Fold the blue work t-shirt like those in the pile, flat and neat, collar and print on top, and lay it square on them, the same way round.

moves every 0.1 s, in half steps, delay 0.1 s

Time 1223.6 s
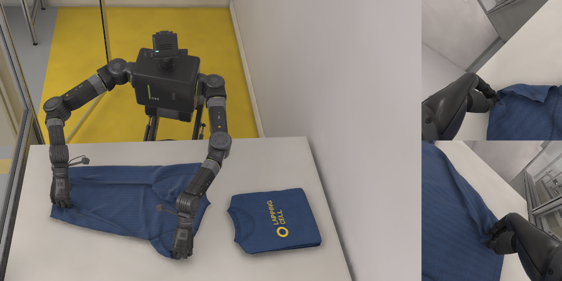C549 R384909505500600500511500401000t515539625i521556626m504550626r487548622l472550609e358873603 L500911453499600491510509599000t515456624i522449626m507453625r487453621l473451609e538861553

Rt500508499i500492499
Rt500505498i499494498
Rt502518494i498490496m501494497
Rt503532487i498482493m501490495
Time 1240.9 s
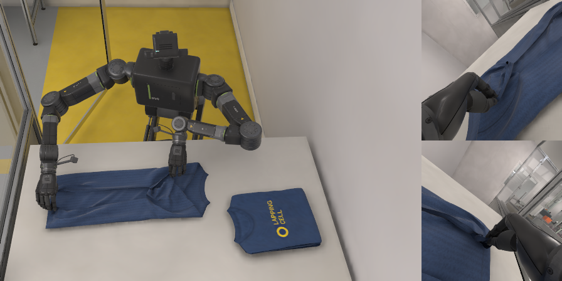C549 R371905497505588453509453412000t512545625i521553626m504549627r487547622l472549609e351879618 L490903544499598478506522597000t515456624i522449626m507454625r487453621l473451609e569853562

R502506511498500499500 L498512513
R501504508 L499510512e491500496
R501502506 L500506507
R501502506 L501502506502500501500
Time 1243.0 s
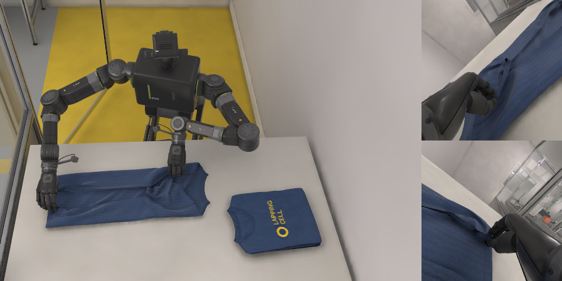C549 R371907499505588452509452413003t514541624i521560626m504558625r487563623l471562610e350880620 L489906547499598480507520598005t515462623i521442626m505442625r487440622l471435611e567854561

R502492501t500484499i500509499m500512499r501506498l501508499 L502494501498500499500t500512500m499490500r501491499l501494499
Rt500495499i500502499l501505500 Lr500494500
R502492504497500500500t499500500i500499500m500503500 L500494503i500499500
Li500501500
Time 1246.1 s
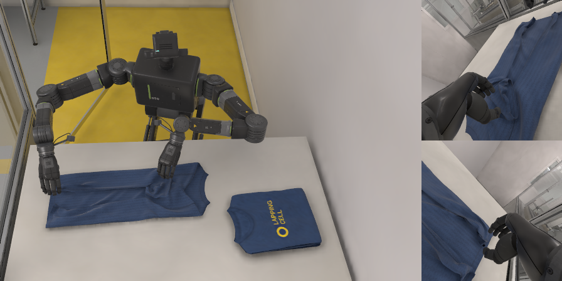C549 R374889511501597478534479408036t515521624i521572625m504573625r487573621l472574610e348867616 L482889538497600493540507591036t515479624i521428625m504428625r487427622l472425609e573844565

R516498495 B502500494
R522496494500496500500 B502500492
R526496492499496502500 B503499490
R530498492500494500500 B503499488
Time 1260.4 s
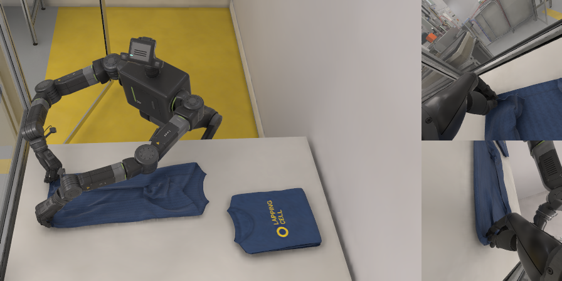C549 R361906534484593467588498452000t515553622i523558627m505540621r487547621l472549609e341876634 L368906485493600496591508541000t513461624i521451625m501450626r487453622l472451610e465860530

R518452503506496499500 L516452505
R519454504506496499500 L519454504499502502500
R519456504504496501500 L522454504499502502500
R519460504504496501500 L519458504498502503500
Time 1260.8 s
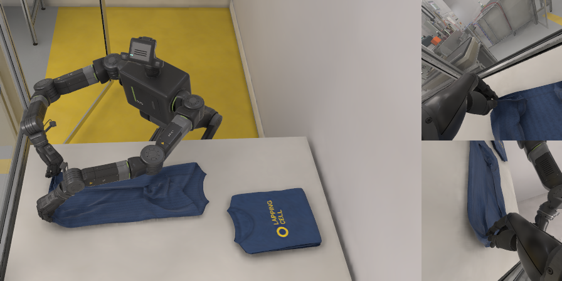C549 R364897535485594470589500454000t515553622i523558627m505540621r487547621l472549609e341872631 L371897485491599496591510540000t513461624i521451625m501450626r487453622l472451610e471856526

R518466503504496498500 L518466503
R515476503 L514478505
R510484503503498500500 L510484503502500501500
L506490502
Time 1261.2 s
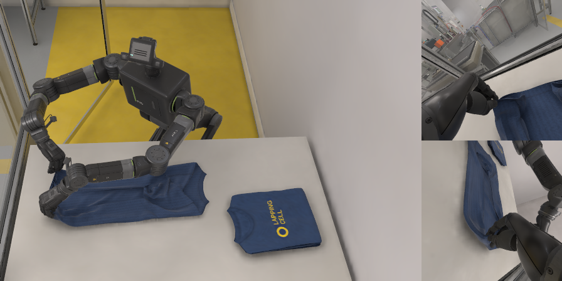C549 R368891535487595472590500456000t515553622i523558627m505540621r487547621l472549609e341868628 L375890486489599495591512539000t513461624i521452625m501450626r487453622l472451610e475854524

L504494501
R502498501
hold
hold
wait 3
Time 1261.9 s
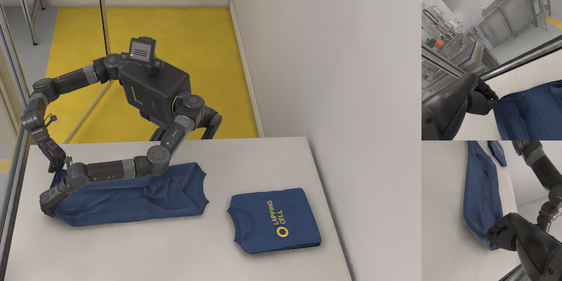C549 R368890535487595473590501457000t515553622i523558626m505540621r487547621l472549609e342868628 L375889486489599495591512539000t513461624i521451625m501450626r487453622l472451610e476853524

L502500501
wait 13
R500500500 L499500502
R497506500497502500500 L497506500e489498505
R494512501 L493512500
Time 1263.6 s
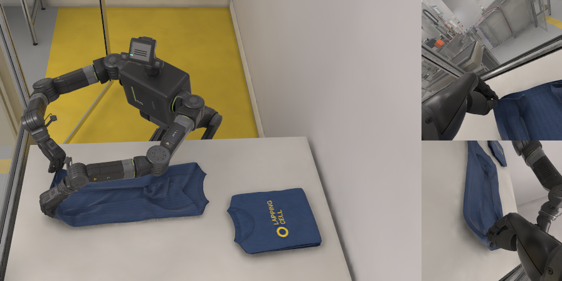C549 R368890535487595473590501457000t515553622i523558627m505540621r487547621l472549609e342868628 L375890486489599495591512539000t513461624i521451625m501450626r487453622l472451610e476854524

R490518500496504502500 L490516500498500499500
R488524499494504501500 L487524501500500497500
R487528498494504501500 L486530499
R487530498494504501500 L484532498501498498500
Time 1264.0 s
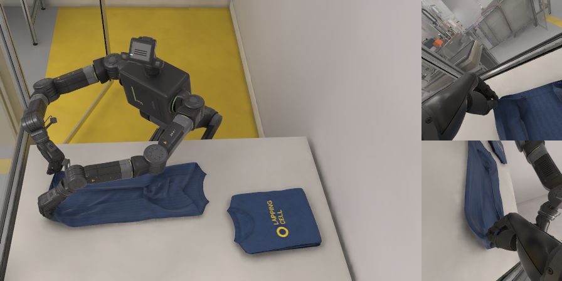C549 R366894535485595471589500455000t515553622i523558627m505540621r487547621l472549609e341870630 L373893485490599495591511539000t513461624i521451625m501450626r487453622l472451610e472854526

R486532499494504501500e497514515 L486534499501498498500
R489532502494504501500 L487532498
R492532501496504502500 L488532499
R493530500 L490530500
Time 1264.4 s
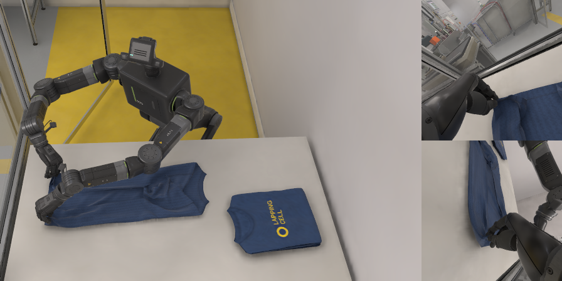C549 R363900535484593468588499452000t515553622i523558627m505540621r487547621l472549609e341873633 L369900485491600496591510540000t513461624i521451625m501450626r487453622l472451610e467858529

R493528500499502502500 L493528500
R494524501499502502500 L494524498
R496518502500502503500 L496518499500498500500
R499512502500502503500 L499514502
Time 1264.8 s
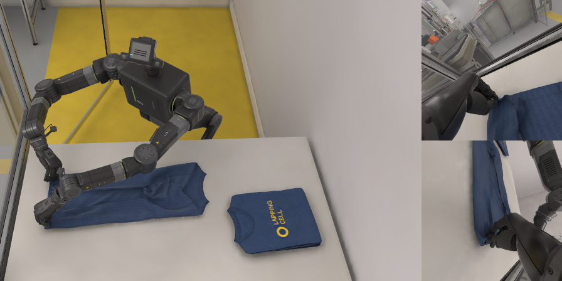C549 R361906534483593467587499451000t515553622i523558627m505540621r487547621l472549609e341876635 L367906484491600496591510540000t513461624i522451625m501450626r487453622l472451610e463860531

R502508501 L502508501
L502504501
R502500501
hold
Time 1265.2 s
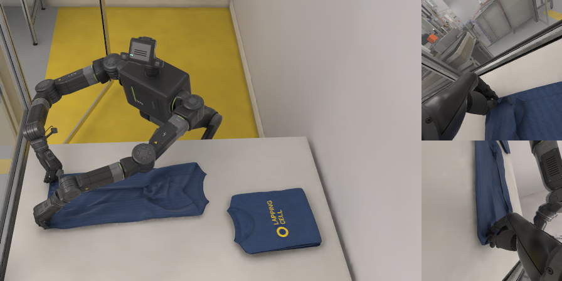C549 R361909535481593468587500450000t515553622i523558627m505540621r487547621l472549609e341877635 L366909484491600496591509541000t513461624i522451625m501450626r487453622l472451610e461862533

hold
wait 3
L505494504
hold
hold
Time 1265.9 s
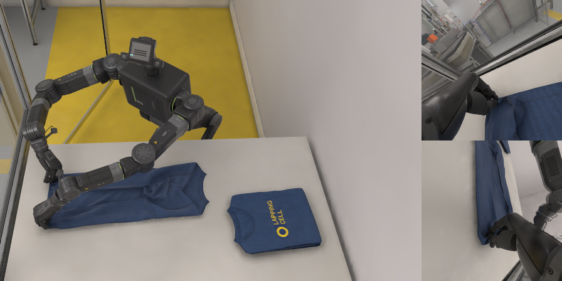C549 R360909535481593468587500450000t515554622i523558627m505540621r487547621l472549609e341877635 L366909484491600496591510541000t513461624i522451625m501450626r487453622l472451610e461862533

hold
Rt504526485i497479491 Lr500499500
Rt503514492i497485494m500505501r500506501l499505500 Lt504477489i498510495m503505495r500494500l499495500
Rt501490501i498500499m498517504r500510500l499514501 Lt502497497i499494499m502492498r500488500l498487501
Rt501469505i498512500m498526505r499519500l500521501 Lt502513500i500484501m501486500r500480500l499482500
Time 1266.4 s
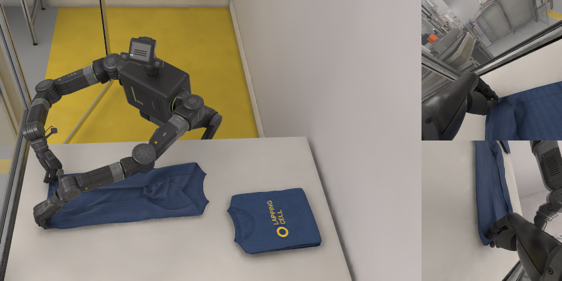C549 R360909535481593467587500450000t514560619i524554625m504542622r487548622l472550609e341877635 L366909484491600496591510541000t513460624i521451625m502449626r487452622l472450610e461862532

Rt502468506i499513500m499522505r500516500l501515500 Lt502516501i501483500m501488499l501484499
Rt503464507i499517501m499520506r500511500l502506499 Lt501516501i500486500m501488500
Rt502456509i499518502l501503499 Lt500506501i500494500m501494500l501495499
Rt500465504i498510500m500516504 Lt500501500i500499500r500499500l500498500
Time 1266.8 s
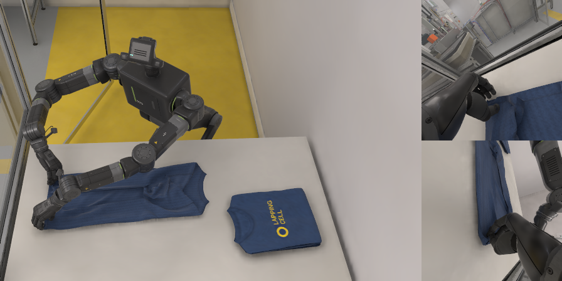C549 R360909535481593467587500450000t517545620i522564625m504553621r487567622l472569610e341877635 L366909484491600496591510541025t515474624i521433625m504434625r487432622l472431609e461862532

Rt498494501i499499500
Rt498507500i500496500
Ri500495500
Rt500506500
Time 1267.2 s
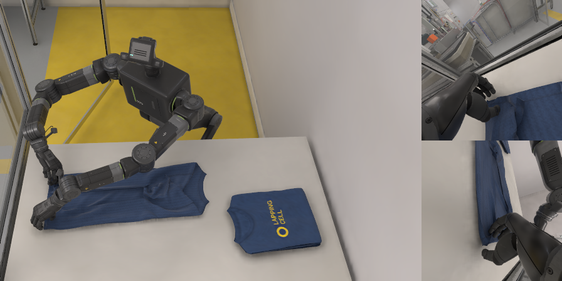C549 R360909535481593467587500450035t515520624i521571625m504568625r487569622l473571609e341877635 L366909484491600496591510541028t515475624i521431625m504431625r487431622l472429609e461862532

Rt500502500i500500501r500499500l500498500
Rt500507499i500498500m500499500r500495500l500495500
Rt501512497i500494498m500497499l500495500
Rt501510498m500496500r500496500l500496500
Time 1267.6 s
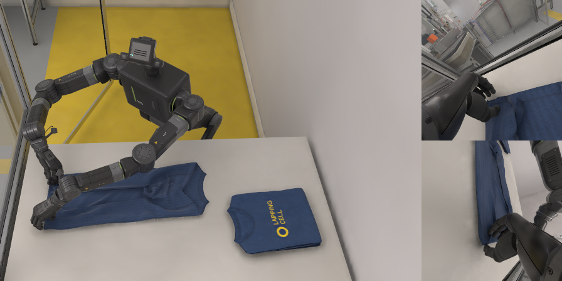C549 R360909535481593467587500450025t515528624i521568625m504568625r487566622l472568609e341877635 L366909484491600496591510541028t515475624i521432625m504431625r487431622l472429609e461862532

Rt500503499i500498499m500498500r500498500
R503492500t499497501i500501501r500498500l500498500 L504492501501502498500
R504486501l500498500 L506486502
R506478502503498500500t500496501i500501501 L506478502501502498500
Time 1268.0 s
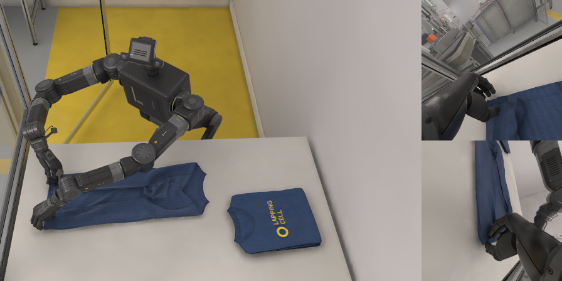C549 R360908534481593467587500450017t515533623i521564624m504565625r487562622l472564609e341877635 L366908484492600497591509540028t515475624i521432625m504431625r487431622l472429609e461861533

R508476503504496498500r500499500l500499500 L510476500500502497500
R510480503506496495500t500498501l500499500 L512482501501504496500
R512488504507498493500t500495501i500503500m500503501r500507500l500508500 L516490502504506495500
R515496503509498494500 L519496501505506494500
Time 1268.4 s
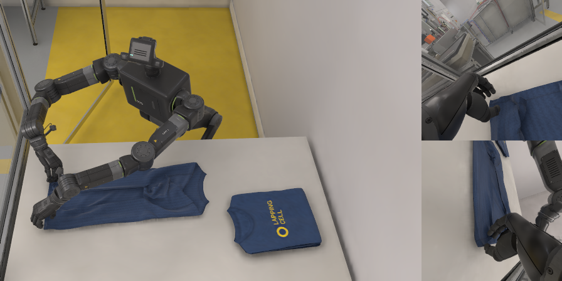C549 R362905535484594470588499452021t515530624i521565625m504565625r487561622l472563609e341875633 L367905484494600497592506538028t515475624i521432625m504431625r487431622l472429609e460859533

R518500503509498494500 L520500500502506494500
R518502503508498496500 L518502503501506496500
R513502502505498496500 L516502502501504496500
R509500501 L510500503501502498500
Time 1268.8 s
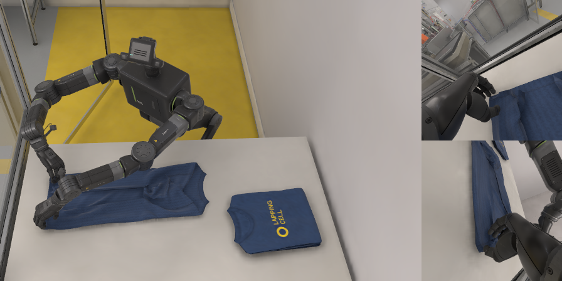C549 R365905536488596475588499453027t515526624i521568625m504568625r487568622l472571609e342875631 L370905484498600499594502535028t515475624i521432625m504431625r487431622l472429609e460859533

R506500502501500498500
R503498502
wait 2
R503500500 L505500504
R503506500 L506506505
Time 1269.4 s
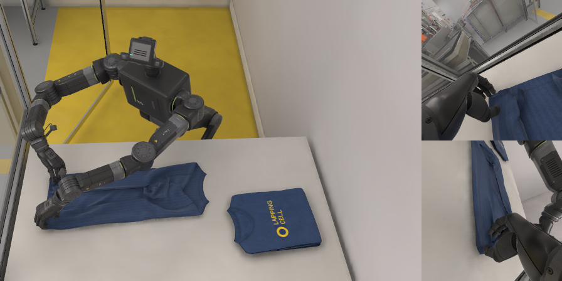C549 R365906536489597476588498453027t515526624i521568625m504568625r487569622l472571609e342875631 L371905484499600499594502534028t515475624i521432625m504431625r487431622l472429609e461859533

R503512500 L506512505
R503512500 L506514505
R501512498 L503514507
R501512498 L504514505
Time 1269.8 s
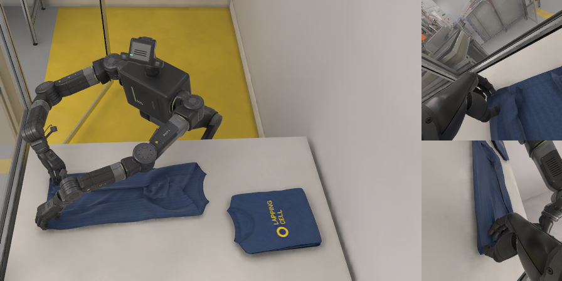C549 R365908536489597476588498453027t515526624i521568625m504568625r487569622l472571609e342876631 L371908484499600500594502534028t515475624i521432625m504431625r487431622l472429609e462860532

R501512498 L504512505
R503508500 L505508504
R503506500 L505506504
R501506498 L503506502
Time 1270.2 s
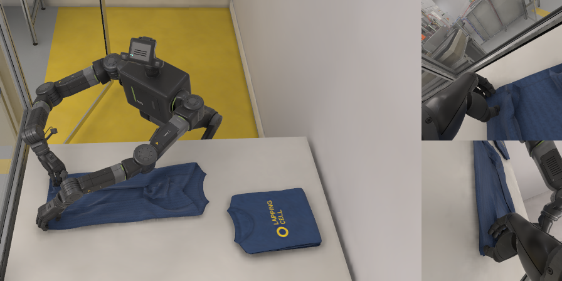C549 R365910535489596476588498453027t515526624i521568625m504568625r487569622l472571609e343877631 L371910485499600499594502534028t515475624i521432625m504431625r487432622l472429609e462862532

R501508498 L503508502
Ri500501501
hold
L503508500t500501501r501499500
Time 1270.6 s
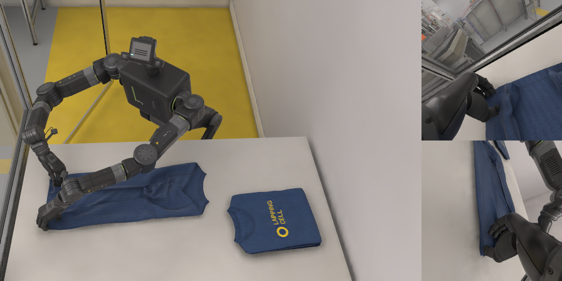C549 R365911535489596476588498453027t515525624i521567625m504568625r487569622l472571609e343878630 L371911485498600499594502534027t515474624i521432625m504431625r487432622l472429609e462862532

Ri500502501
hold
Ri501503501
hold
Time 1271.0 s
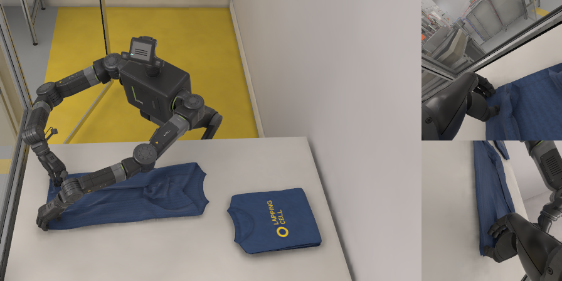C549 R365911535490596476588498453027t515525624i521567626m504568625r487569622l472571609e343878630 L371911485498600499594502534027t515474624i521432625m504431625r488431622l472429609e462862532

Lt500502501r499500500
Ri500504500
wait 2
Lt501502500
Ri500504501
Rt500499501
Rt500502501i500500501m500497500r500497500l500497500 Lt500498500i500503500m500503500r500503500l500503500
Rt500505500i500496500m500495500r500495500l500495500 Lt500495500i500505500m500505500r500505500l500505500
R500506500t500507500i500495500m500494500r500495500l500495500 Li500505500m500505500r500505500l500505500
